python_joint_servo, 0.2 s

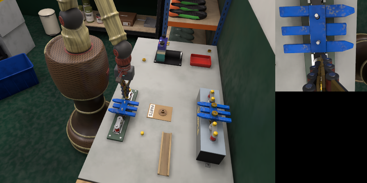R joints 38 5 42 103 0 28 -124, 388 -277 879, 1 -1 -100, -100 6 -1, 0. Torso joints 222. Base. Camera 562 -970 1623, -11 69 -72, 99 16 0
arm.servo_j([0.661, 0.088, 0.741, 1.804, -0.001, 0.495, -2.166])
arm.gripper.move(0.000)
torso.move(0.222)
base.move(0.000, 0.000, 0.000)

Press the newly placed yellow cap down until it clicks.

arm.servo_j([0.657, 0.107, 0.754, 1.798, -0.007, 0.476, -2.157])
torso.move(0.221)
